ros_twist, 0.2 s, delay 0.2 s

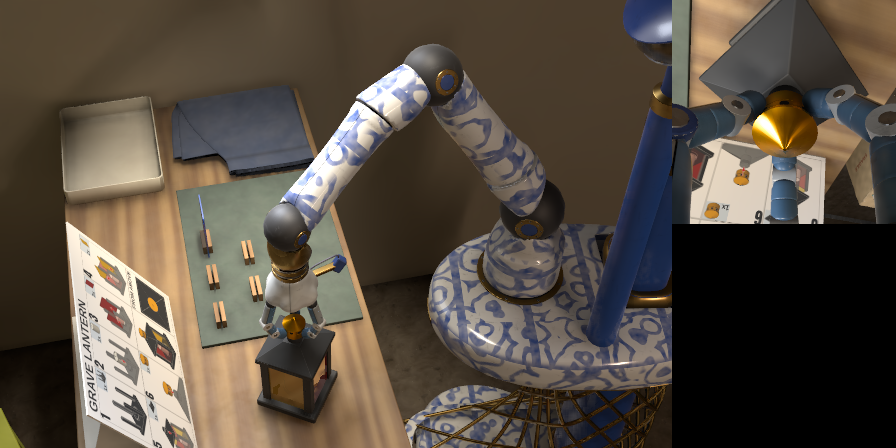R 479 151 1014, 0 -1 -100, 5 100 -1, 29, tips 0 -22 146, 20 11 146, -20 12 146. Base. Camera 426 1212 2384, -1 -69 -73, -100 3 -1

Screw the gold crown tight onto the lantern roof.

twist: {linear: {x: -0.003, y: 0.002, z: 0.004}, angular: {x: -0.03, y: -0.02, z: -1.88}}
gripper: {position: 0.014}
thumb: {thumb_x: 0.000, thumb_y: 0.000, thumb_z: 0.000}
index: {index_x: 0.000, index_y: 0.000, index_z: 0.000}
middle: {middle_x: 0.000, middle_y: 0.000, middle_z: 0.000}
cmd_vel: {linear: {x: 0.000, y: 0.000}, angular: {z: 0.00}}
